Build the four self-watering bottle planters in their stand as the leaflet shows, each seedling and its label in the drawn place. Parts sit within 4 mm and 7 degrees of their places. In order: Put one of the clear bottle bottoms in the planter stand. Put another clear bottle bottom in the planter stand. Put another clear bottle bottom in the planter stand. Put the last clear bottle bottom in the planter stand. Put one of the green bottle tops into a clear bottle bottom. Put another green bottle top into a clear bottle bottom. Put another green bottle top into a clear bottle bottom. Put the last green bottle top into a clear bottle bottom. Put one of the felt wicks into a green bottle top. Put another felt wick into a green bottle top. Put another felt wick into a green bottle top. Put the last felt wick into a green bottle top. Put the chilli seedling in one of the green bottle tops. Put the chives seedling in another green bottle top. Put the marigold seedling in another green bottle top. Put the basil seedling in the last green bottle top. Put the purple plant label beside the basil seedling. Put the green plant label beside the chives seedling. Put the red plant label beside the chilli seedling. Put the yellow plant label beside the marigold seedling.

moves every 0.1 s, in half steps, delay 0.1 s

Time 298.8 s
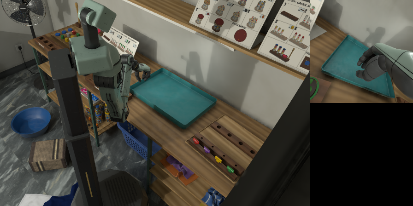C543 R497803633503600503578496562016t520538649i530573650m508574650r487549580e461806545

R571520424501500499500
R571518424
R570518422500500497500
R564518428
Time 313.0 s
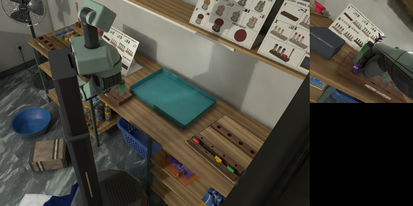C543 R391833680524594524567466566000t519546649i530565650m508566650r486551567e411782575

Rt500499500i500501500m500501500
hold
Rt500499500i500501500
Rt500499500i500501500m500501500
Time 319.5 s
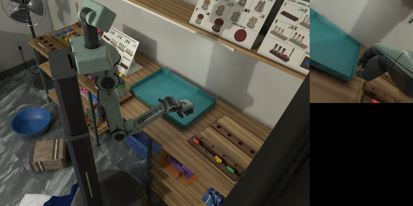C543 R566817559514598513575481564016t519539649i530574650m508574650r487548580e466809520

R563510415
R563512415496500501500
R561512413
R561510413497500500500
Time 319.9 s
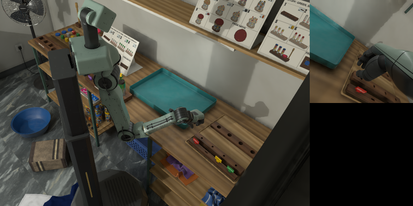C543 R581820540512599511575483565016t519539649i530574650m508574650r487548580e480807516

R562510410
R562508410497500503500
R560508412
R561508413497502500500
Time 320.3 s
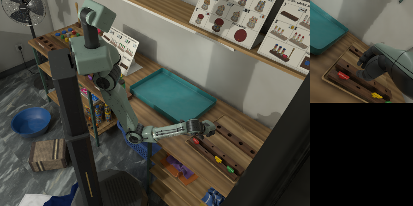C543 R595822520510599510574485565016t519539649i530574650m508574650r487548580e494801508

R560508412497502500500
R559508410496502501500
R560508412
R560508415497502500500
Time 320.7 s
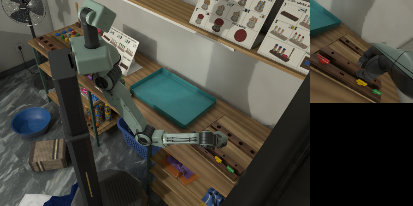C543 R608824500509599509575487565016t519539649i530574650m508574650r487548580e507793499

R556508416
R553506419497502500500
R547504430
R539504445497500500500
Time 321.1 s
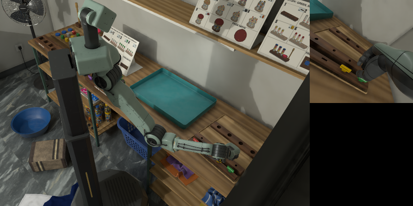C543 R619826484508599509576488564016t519539649i530574650m508574650r487548580e517783490

R528504463
R512500483497502500500
R501500499
hold
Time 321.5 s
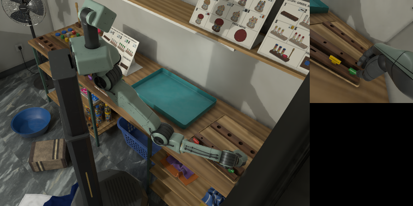C543 R626827475508599507576489564016t519539649i530574650m508574650r487548580e524774485

hold
hold
hold
hold
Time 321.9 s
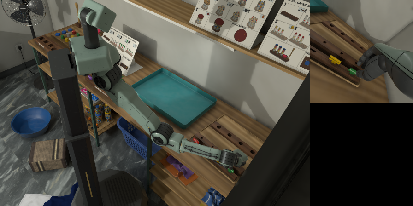C543 R626827475508599507576489564016t519539649i530574650m508574650r487548580e524775485

R500518500
R500538500t501503500i500497500m500498500
R501542499500498500500t501506500i500494500m500494500
R501534499i500494500
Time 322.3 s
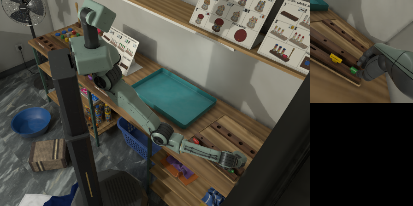C543 R626832475508599507576490564013t519540649i530572650m508573650r487548580e525774485

R499520499499500499500t500505500i500494500m500494500
Rt500505500i500494500m500494500
Rt500505500i500494500m500494500
Rt500502499i500498499m500499499
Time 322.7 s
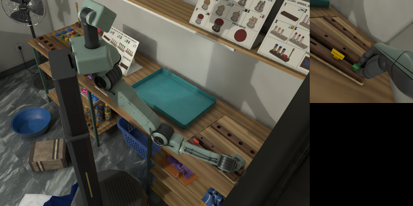C543 R626836475508599507576489565001t520545649i531566651m508566651r487548580e524774485

Rt500507497i499497498m500498498r500500498
Rt501511496i499496497m500497497r500500496
hold
Rt501510497i499494499m500495498r500500496
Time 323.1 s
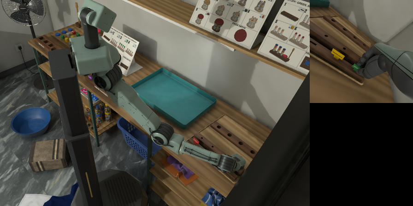C543 R626836475508599507576489565000t520546649i531565650m508566650r487549578e524774485

Ri499494499r500500497
Rr500500497
Rr500501497
hold
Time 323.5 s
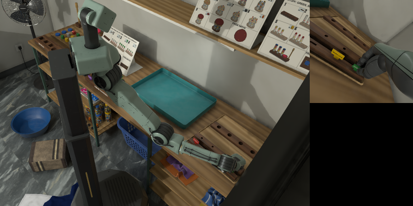C543 R626836475508599507576489565000t520546649i531564651m509566650r487549573e524774485

R500496500r500501497
R500480500
R498464504r500501497
R491456519
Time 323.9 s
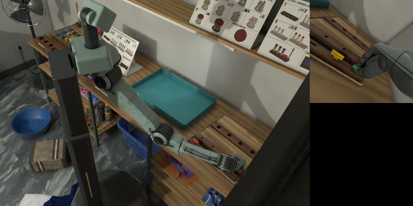C543 R626833475508599506576489565000t520546649i531564651m509566650r487550570e524775485

R482456536
R471466554501500499500t502510497r500501499
R463476569
R456484582503500500500
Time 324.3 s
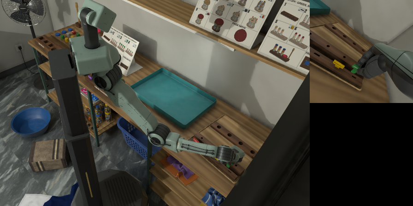C543 R621824484510599507576488564000t520546649i531564651m509565650r487551568e516784492

R451486589
R448488591504500499500
R447490593
R444494590503500500500
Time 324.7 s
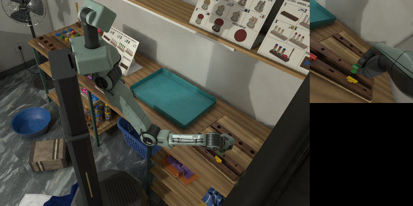C543 R610821503511599508576486564000t520546649i531564651m509565650r487551567e505795503

R443494588503502500500
R441494590504502499500
R440496588
R437496585503502500500
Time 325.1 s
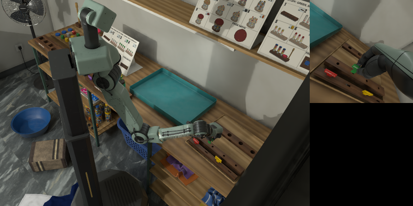C543 R597819523512599509576484563000t520546649i531564651m509565650r487551567e491803512

R437496582501504499500
R443496574501502499500
R451498562503502500500
R470498538
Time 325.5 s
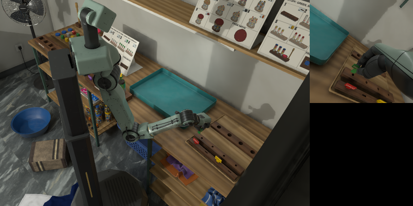C543 R583818540514599509578483561000t520546649i531564651m509565650r487551567e478807518

R489500515
hold
hold
R497498503
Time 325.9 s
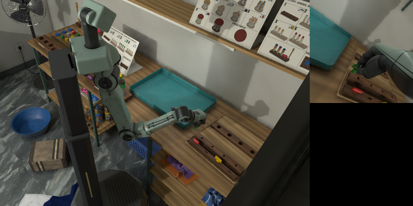C543 R581818544514599510578483560000t520546649i531564651m509565650r487551567e477807518

R481494523501498499500
R463488548
R448482570
R439480581501498499500
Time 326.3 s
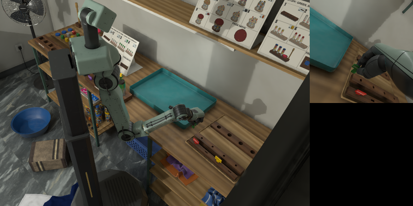C543 R575816551514598511578482561000t520546649i531564651m509565650r487551567e471808520

R437480585503498497500
R436478587503498497500
R434478585
R436478584503498500500
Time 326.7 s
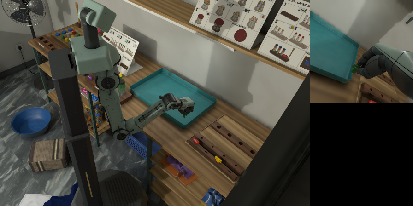C543 R560811570516598512577480561000t520546649i531564651m509565650r487551567e462810521

R436476584504496499500
R434474585
R433476584501496499500
R433476581501496499500
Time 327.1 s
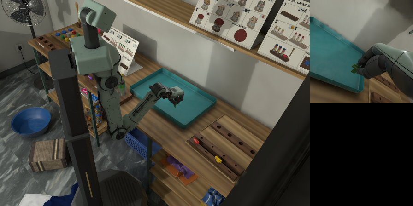C543 R546806589517598513575478562000t520546649i531564651m509565650r487551567e460810523

R432472579504496499500
R429472576504494499500
R426470573503494500500
R425468572503494500500t503510497
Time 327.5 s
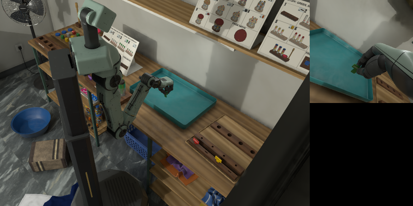C543 R530800606519597515573476564000t520546649i531564651m509565650r487551567e460809527

R422466569503494500500
R418464565503492500500
R416464559501492499500
R414462555501494499500
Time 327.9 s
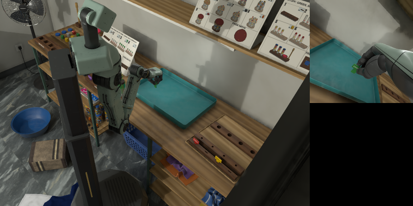C543 R514793620519597517570474566000t521546649i531564651m509565650r487551567e461809533

R410462550503494500500
R408464544503492500500
R405464539501492501500
R402466533500494500500
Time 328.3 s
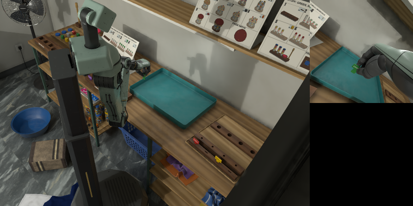C543 R491783632520596520566472569000t521546649i531564651m509565650r487551567e457806547

R401468529501496499500
R397472524503496500500
R395478518
R393484514500498500500
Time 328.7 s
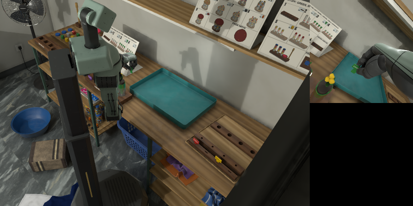C543 R468777638520595522564470571000t521546649i531564651m509565650r487551567e447803555

R393496511501502499500
R394508508501504499500
R395524510501506499500
R400540513500508500500
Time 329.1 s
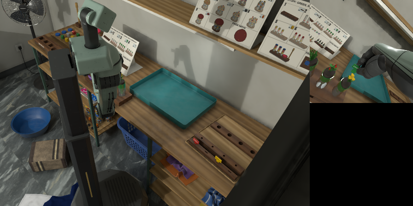C543 R444777640522595523565468569000t521546649i531564651m509565650r487551567e435801556

R412556516501506501500
R423570522501504501500
R434580528500502500500
R442586534
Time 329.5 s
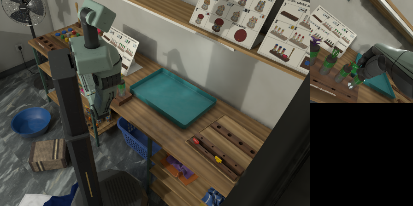C543 R425790644524594522568467565000t521546649i531564651m509565650r487551567e430801553

R449588539503500500500i498494497m499496498
R452590542
R456590544501498501500
R461586544
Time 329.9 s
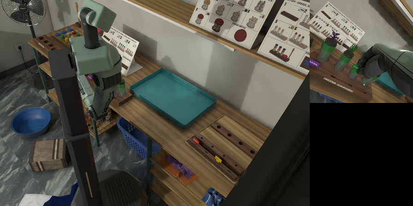C543 R413810653525594523568466564000t520546649i531565650m508565650r487551567e428800554

R469570537501498501500
R476550527
R488526514501498501500
hold
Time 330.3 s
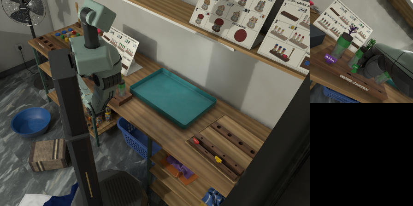C543 R406824660526594523568465565000t520546649i531565650m508565650r487551567e425798556

R503500500
hold
hold
hold
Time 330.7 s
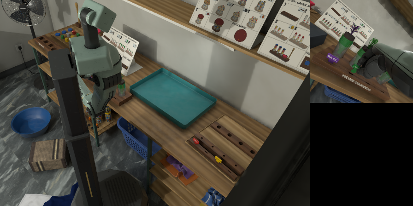C543 R407825660525594524568465565000t520546649i531565650m508565650r487551567e426798556

hold
R501504501499498499500
R501508501
R501510501499498501500
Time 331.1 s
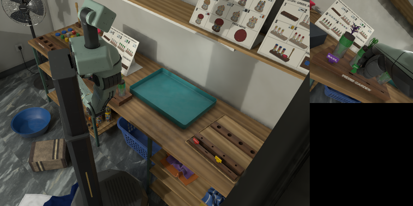C543 R407825660525594524567465566000t520546649i531565650m508565650r487551567e426798556

R500510500
R501508499
R500508497
R500510500
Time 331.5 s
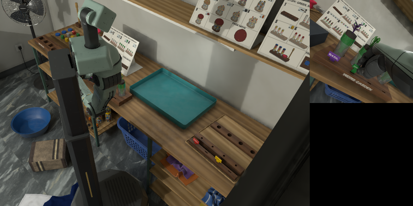C543 R407827660525594523567466566000t520546649i531565650m508565650r487551567e426799556

R500510500
hold
hold
hold
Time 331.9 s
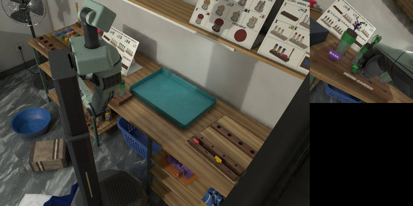C543 R407829660524594523567466566000t520546649i531565650m508565650r487551567e427799556

Rt501510497
R500500500
R504504504
R508510509
R508512509
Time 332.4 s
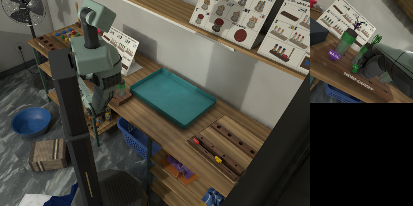C543 R408830661525594523567466566000t520546649i531565650m508565650r487551567e427799556

R505514506
R506514503
R504512502t502508498i499496499m500497499
R501508501t501503499i500499499m500499499
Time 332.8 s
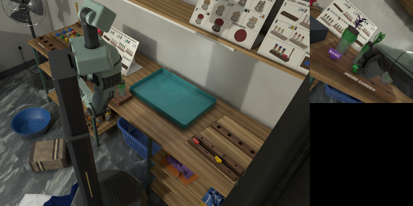C543 R409833662524594523567466566000t520546649i531565650m508566650r487551567e427799556

Rt500499500i500500499m500500499
Ri500500499
Rt500499500i500501500m500501500
Rt500499500
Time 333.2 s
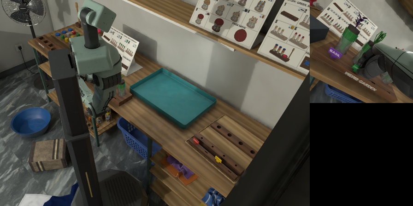C543 R409833662524594523567466566003t520545649i531566650m508567650r487551567e427799556

Rt500497500i500503500m500503500
Rt500495500i500505500m500505500r500499503
Rt500496500m500504500r500497507
Rt500498500m500502500r500497508
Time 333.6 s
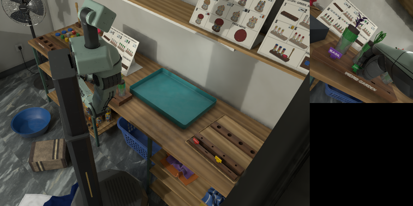C543 R409833662524594523567466566010t519541649i531570650m508571650r487551569e427799556

Rr500498507
Rr500500505
Rr500500504
hold
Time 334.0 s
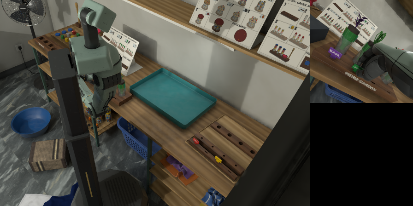C543 R409833662524594523567466566013t520540649i531572650m508572650r487548578e427799556

hold
R492476491t500499500i500502500m500502500
R485452478
R486438456
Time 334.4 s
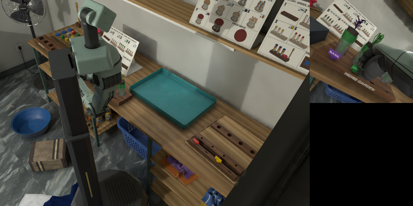C543 R407828660524594524567466566015t519539649i531573650m508573650r487548580e427799555

R495432436497502500500t500499500
R522424439496502501500
R550422451
R569424463
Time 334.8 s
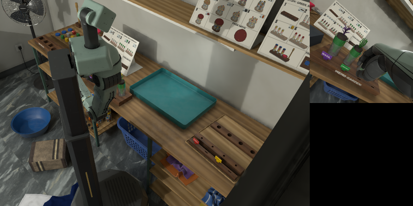C543 R411811647523595522567468566016t519539649i531574650m508574650r487548580e430802550

R575426469497502500500
R579428471496502501500
R583432472
R589438472499502501500
